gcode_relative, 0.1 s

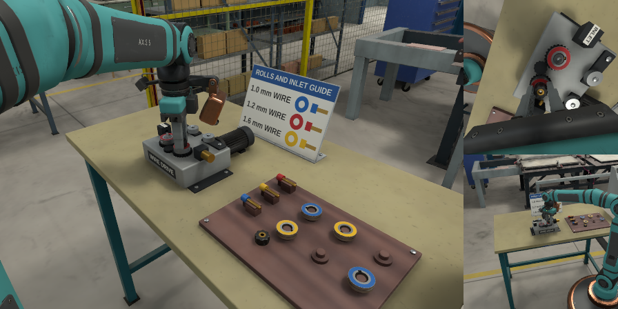R 428 397 80, -1 0 -100, 63 78 -1, 25. Camera 173 -250 443, 45 74 -51, 85 -53 -2

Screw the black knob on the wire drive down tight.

G91 G1 X-0.3 Y0.1 Z0.0 A0.2 B-0.1 C-0.7 S0.0
